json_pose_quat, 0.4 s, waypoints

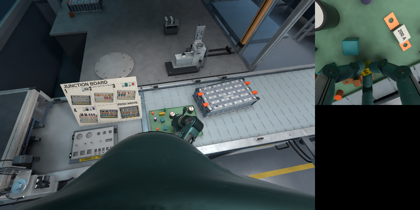R 366 -154 37, 0 0 -100, -84 -55 0, 10, tips 0 -14 152, 10 6 150, -12 7 152. Base. Camera 96 -5 843, 50 -4 -87, -8 -100 0
{"arm": {"position": [0.366, -0.154, 0.037], "rotation": [0.001, 0.880, -0.475, 0.001], "gripper": 0.010, "thumb": [0.000, -0.014, 0.152], "index": [0.010, 0.006, 0.150], "middle": [-0.012, 0.007, 0.152]}, "base": [0.000, 0.000, 0.000]}

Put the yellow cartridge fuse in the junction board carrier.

{"arm": {"position": [0.361, -0.128, 0.077], "rotation": [0.003, 0.902, -0.432, -0.002], "gripper": 0.000, "thumb": [0.000, -0.008, 0.149], "index": [0.007, 0.004, 0.149], "middle": [-0.006, 0.002, 0.148]}}
